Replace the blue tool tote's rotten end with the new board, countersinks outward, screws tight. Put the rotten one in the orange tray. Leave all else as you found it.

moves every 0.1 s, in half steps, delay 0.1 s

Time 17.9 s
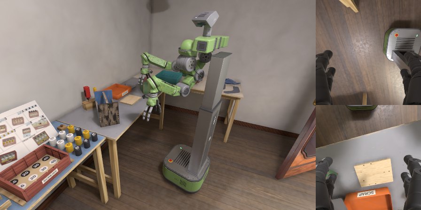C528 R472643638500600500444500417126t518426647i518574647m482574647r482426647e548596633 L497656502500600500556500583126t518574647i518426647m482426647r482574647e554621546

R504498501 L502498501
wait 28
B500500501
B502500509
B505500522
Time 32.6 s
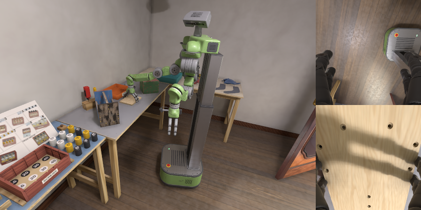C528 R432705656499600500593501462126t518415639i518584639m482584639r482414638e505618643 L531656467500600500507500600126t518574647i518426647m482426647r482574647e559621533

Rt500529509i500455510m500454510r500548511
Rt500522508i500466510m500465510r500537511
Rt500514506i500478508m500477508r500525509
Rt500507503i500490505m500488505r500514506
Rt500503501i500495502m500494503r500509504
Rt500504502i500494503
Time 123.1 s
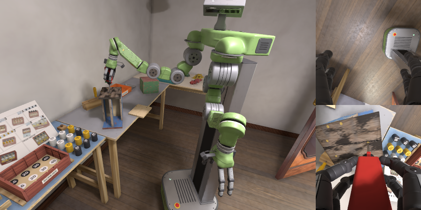C528 R414601531474597500500500400035t519476645i518526645m482524645r482475645e494583531 L567640362500600500482500598126t518574647i518426647m482426647r482574647e577606433

hold
hold
R497536501
hold
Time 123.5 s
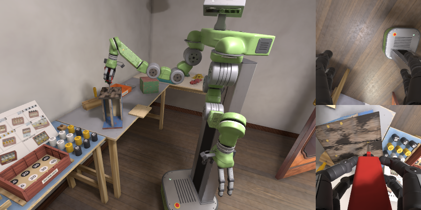C528 R414601531474597500500500400035t519476645i518526645m482524645r482475645e494582531 L567640362500600500482500598126t518574647i518426647m482426647r482574647e577606433

R497536503
R497536503
hold
R497536501
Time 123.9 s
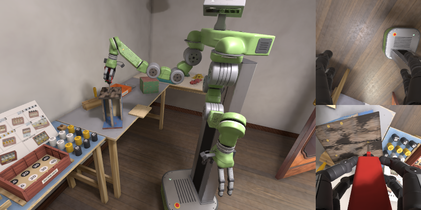C528 R414601531474597500500500400035t519476645i518526645m482524645r482475645e494582531 L567640362500600500482500598126t518574647i518426647m482426647r482574647e577606433

R497536501
R497536503
R497536503
R497536503
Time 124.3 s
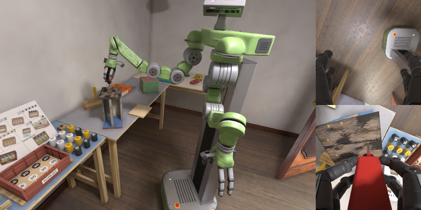C528 R414600531474597500500501400035t519476645i518526645m482524645r482475645e494582531 L567640362500600500482500598126t518574647i518426647m482426647r482574647e577605433

R497536501
hold
R497536503
hold
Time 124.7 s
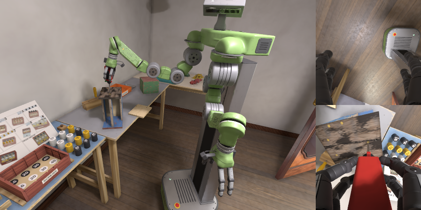C528 R414600531474597501500501400035t519476645i518526645m482524645r482475645e494581531 L567640362500600500482500598126t518574647i518426647m482426647r482574647e577605433

hold
hold
hold
R497538501
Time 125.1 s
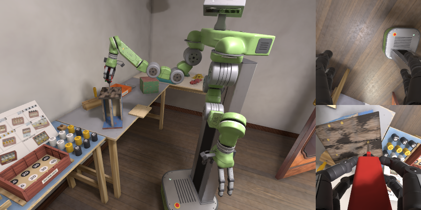C528 R414599531474597500500500400035t519476645i518526645m482524645r482475645e494581531 L567640362500600500482500598126t518574647i518426647m482426647r482574647e577605433

hold
hold
hold
hold
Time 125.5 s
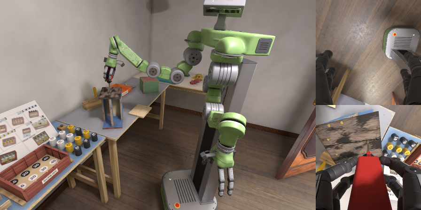C528 R414599531474596500500500400035t519476645i518526645m482525645r482475645e494581531 L567640362500600500482500598126t518574647i518426647m482426647r482574647e577605433

hold
R497536503
R497526503
R497514503e504490501 Le500502500
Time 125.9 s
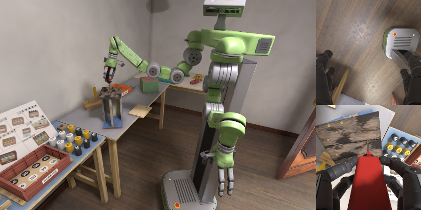C528 R414599531474597500500500400035t519476645i518526645m482524645r482475645e494581531 L567640362500600500482500598126t518574647i518426647m482426647r482574647e577605433

R497504503e504482501 Le500504500
R499496502
R503490503
R506486502
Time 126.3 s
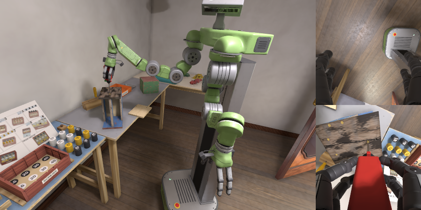C528 R413599531476597500501500400035t519476645i518526645m482525645r482475645e494578531 L566640362500600500482500598126t518574647i518426647m482426647r482574647e577606433

R506476502
R506470500
R504466499
R503466499
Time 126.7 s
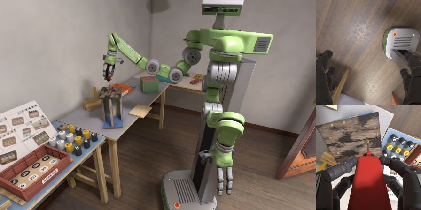C528 R413595531476597500501500400035t519476645i518526645m482525645r482475645e494575531 L566640362500600500482500598126t518574647i518426647m482426647r482574647e577605433

R503476499
hold
hold
R504496501
hold
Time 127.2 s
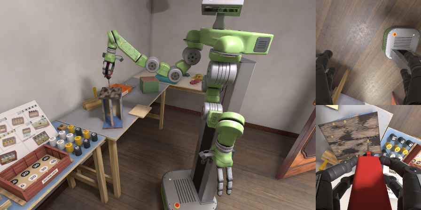C528 R413591531476597500501500400035t519476645i518526645m482525645r482475645e494571531 L566640362500600500482500598126t518574647i518426647m482426647r482574647e577605433

hold
R511498517500504500500
R520498539500508500500
R534498565500514500500
R545496588500520500500
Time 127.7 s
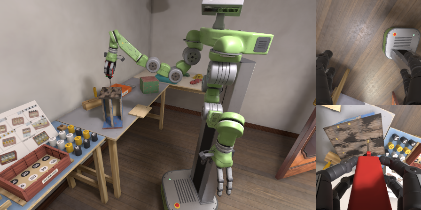C528 R416591536476597501497500400035t519476645i518526645m482525645r482475645e495572533 L566640362500600500482500598126t518574647i518426647m482426647r482574647e577605433

R551498601500524500500
R553500603500524500500
R551510601501524498500
R550520598501524498500
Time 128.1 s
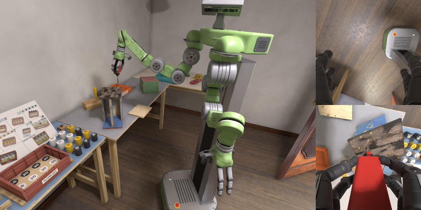C528 R426591557476597504481499402035t519476645i518526645m482525645r482475645e502574541 L566640362500600500482500598126t518574647i518426647m482426647r482574647e577605433

R546536592501522498500
R543550587500520500500
R540566580501518498500
R537576570501516498500
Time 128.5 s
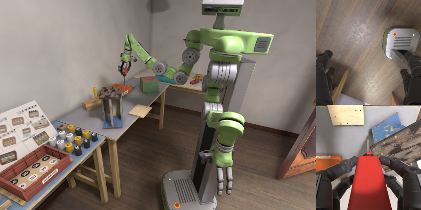C528 R434600576477597508466499406035t519476645i518526645m482525645r482475645e508581549 L566640362500600500482500598126t518574647i518426647m482426647r482574647e577606433

R534586561502516501500
R530592553502514501500
R528594548500512500500
R526594545500510500500
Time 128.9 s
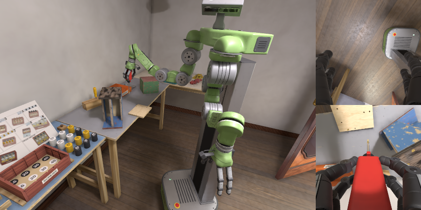C528 R440619589478597510456500410035t519476645i518526645m482525645r482475645e513596553 L566640362500600500482500598126t518574647i518426647m482426647r482574647e577606433

R526596545502510501500
R525594545502512501500
R523592544500512500500
R521588541500510500500
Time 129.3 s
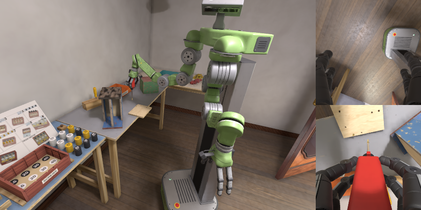C528 R445638598479597512450500414035t519476645i518526645m482525645r482475645e518609555 L566640362500600500482500598126t518574647i518426647m482426647r482574647e577606433

R517580531502506501500
R508568520502504501500
R502548507
R500530500
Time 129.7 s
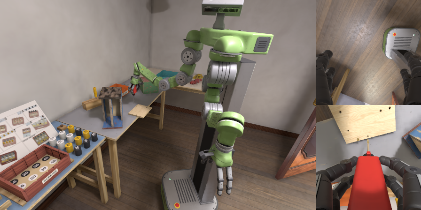C528 R447657605481597512445500416035t519476645i518526645m482525645r482475645e522616556 L566640362500600500482500598126t518574647i518426647m482426647r482574647e577606433

R501512498
hold
hold
hold
hold
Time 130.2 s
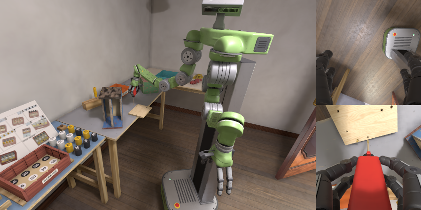C528 R447660605480597513445500416035t519476645i518526645m482525645r482475645e522617556 L566640362500600500482500598126t518574647i518426647m482426647r482574647e577606433

hold
R501496498
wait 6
R507500498
R510506497
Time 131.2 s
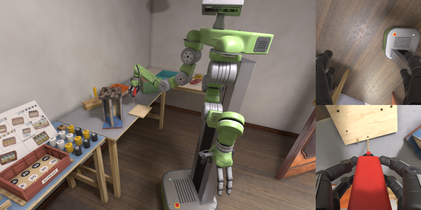C528 R447660605480597513445500416035t519476645i518526645m482525645r482475645e522617556 L566640362500600500482500598126t518574647i518426647m482426647r482574647e577606433

R510508497
R506508496
R503512497
R503516499
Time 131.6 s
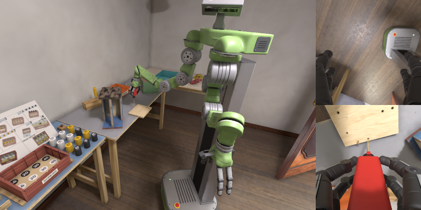C528 R448662605480597513445500416035t519476645i518526645m482525645r482475645e523618555 L566640362500600500482500598126t518574647i518426647m482426647r482574647e577606433

R503514499
R504510495503500503500
R511506481514500507500
R519504464527500514500
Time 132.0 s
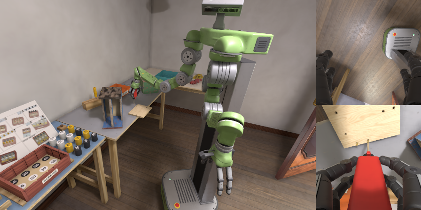C528 R448666605480597514445500416035t519476645i518526645m482525645r482475645e524619554 L566640362500600500482500598126t518574647i518426647m482426647r482574647e577606433

R524502455535500516500
R524504455535500516500
R523510457534500518500
R520512462532500518500
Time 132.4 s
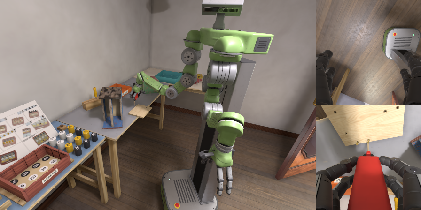C528 R452667598470589534444513418035t519476645i518526645m482525645r482475645e538627542 L566640362500600500482500598126t518574647i518426647m482426647r482574647e577606433

R514504473521500512500
R506492489
R501476503492500497500
R498460512482500491500
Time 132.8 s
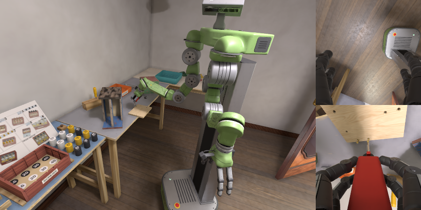C528 R454668592463580547443521421035t519476645i518526645m482525645r482475645e548631535 L566640362500600500482500598126t518574647i518426647m482426647r482574647e577606433

R490444522475500487500
R488436528469500485500
R487432531469500485500
R487438530473500486500
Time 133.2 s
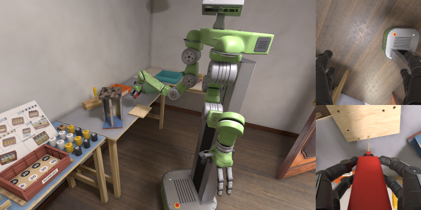C528 R453659596470589534444512418035t519476645i518526645m482525645r482475645e537626542 L566640362500600500482500598126t518574647i518426647m482426647r482574647e577606433

R491458518484500492500
hold
R504494499498500499500
hold
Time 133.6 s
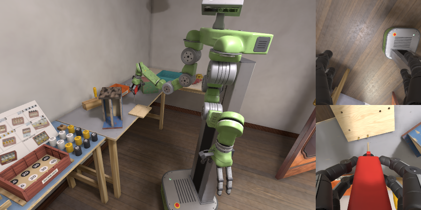C528 R451651600475594522445505417035t519476645i518526645m482525645r482475645e528620549 L566640362500600500482500598126t518574647i518426647m482426647r482574647e577606433

hold
hold
hold
hold
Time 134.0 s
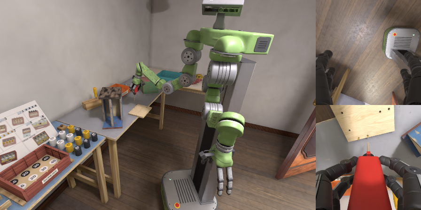C528 R451651600476594522445505417035t519476645i518526645m482525645r482475645e528620549 L566640362500600500482500598126t518574647i518426647m482426647r482574647e577606433

R496478486498496499500
R490454473498492499500
R483428458498490499500
R478412448497486497500
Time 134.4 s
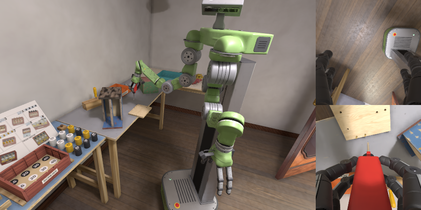C528 R449645596475595520448505415035t519476645i518526645m482525645r482475645e527618549 L566640362500600500482500598126t518574647i518426647m482426647r482574647e577606433

R474402442495484496500
R474400440495484496500
R474400440495484496500
R472402441495484496500
